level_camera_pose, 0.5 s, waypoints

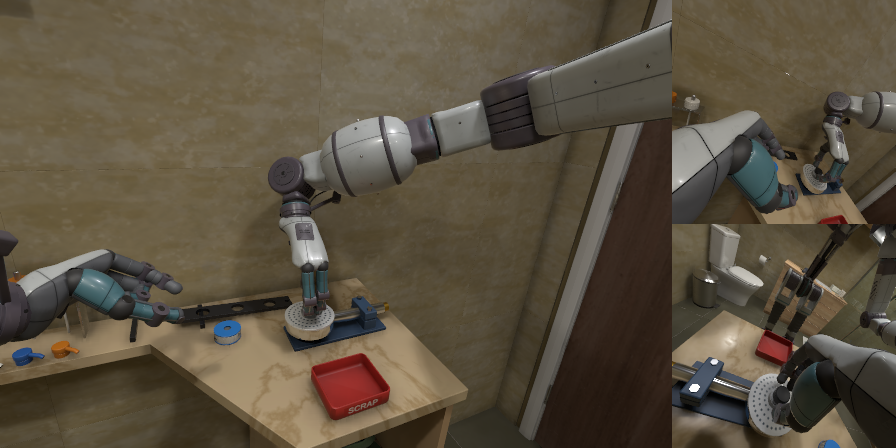R -29 386 619, 1 100 1, 25 1 -97, 33, tips 21 31 153, 33 86 154, 9 84 155. L -221 282 431, 78 49 38, 41 4 -91, 29, tips 21 -24 153, 22 -92 154, 8 -54 93. Base. Camera 476, 2 33 94, 100 -6 0
R493597405501600501525501403033t500500500i500500500m500500500 L445570358578549538541504409029t500500500i500500500m500500500 B500500500

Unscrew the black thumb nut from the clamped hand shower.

R493597405500600500426500432032i501498500 Lt500501500i500501500
